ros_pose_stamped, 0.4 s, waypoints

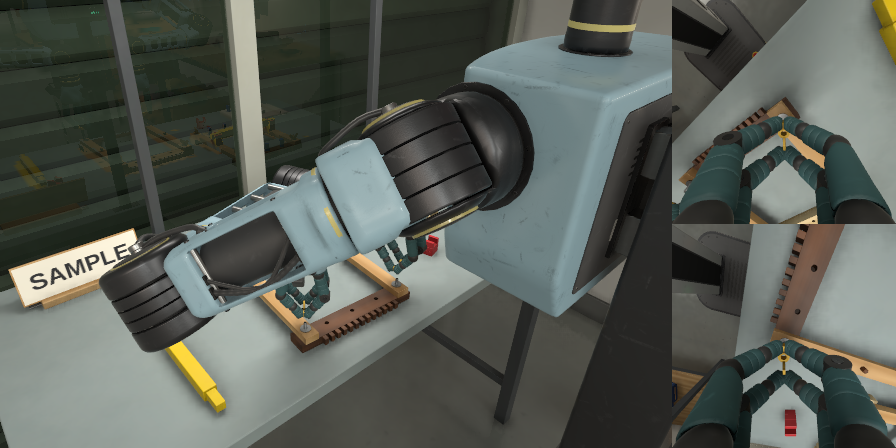R 353 -77 88, 0 0 -100, 96 27 0, 0, tips 19 -7 130, 19 6 131, -19 5 130, -19 -5 130. L 371 143 87, 0 0 -100, 67 74 0, 0, tips 19 6 130, 19 -8 130, -19 -4 130, -19 5 131. Base. Camera -173 542 641, 65 -57 -50, -65 -76 1
right_pose: {position: {x: 0.3527, y: -0.0767, z: 0.0881}, orientation: {x: -0.605, y: -0.796, z: -0.001, w: 0.001}}
right_gripper: {position: 0.0000}
right_thumb: {thumb_x: 0.0188, thumb_y: -0.0070, thumb_z: 0.1304}
right_index: {index_x: 0.0186, index_y: 0.0065, index_z: 0.1307}
right_middle: {middle_x: -0.0186, middle_y: 0.0052, middle_z: 0.1298}
right_ring: {ring_x: -0.0186, ring_y: -0.0051, ring_z: 0.1298}
left_pose: {position: {x: 0.3705, y: 0.1435, z: 0.0874}, orientation: {x: 0.358, y: 0.934, z: -0.001, w: 0.001}}
left_gripper: {position: 0.0000}
left_thumb: {thumb_x: 0.0186, thumb_y: 0.0058, thumb_z: 0.1301}
left_index: {index_x: 0.0186, index_y: -0.0076, index_z: 0.1302}
left_middle: {middle_x: -0.0186, middle_y: -0.0041, middle_z: 0.1297}
left_ring: {ring_x: -0.0186, ring_y: 0.0054, ring_z: 0.1306}
base: {forward: 0.0000, left: 0.0000, turn_left: 0.000}

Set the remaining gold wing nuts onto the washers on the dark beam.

right_pose: {position: {x: 0.3544, y: -0.0808, z: 0.0721}, orientation: {x: -0.609, y: -0.793, z: -0.002, w: 0.001}}
right_thumb: {thumb_x: 0.0187, thumb_y: 0.0067, thumb_z: 0.1235}
right_index: {index_x: 0.0206, index_y: -0.0155, index_z: 0.1177}
right_middle: {middle_x: -0.0186, middle_y: -0.0128, middle_z: 0.1196}
right_ring: {ring_x: -0.0186, ring_y: 0.0124, ring_z: 0.1195}
left_pose: {position: {x: 0.3722, y: 0.1394, z: 0.0714}, orientation: {x: 0.388, y: 0.922, z: -0.004, w: 0.004}}
left_thumb: {thumb_x: 0.0187, thumb_y: -0.0072, thumb_z: 0.1233}
left_index: {index_x: 0.0196, index_y: 0.0142, index_z: 0.1182}
left_middle: {middle_x: -0.0186, middle_y: 0.0147, middle_z: 0.1188}
left_ring: {ring_x: -0.0186, ring_y: -0.0145, ring_z: 0.1186}
base: {forward: 0.0001, left: -0.0002, turn_left: 0.000}
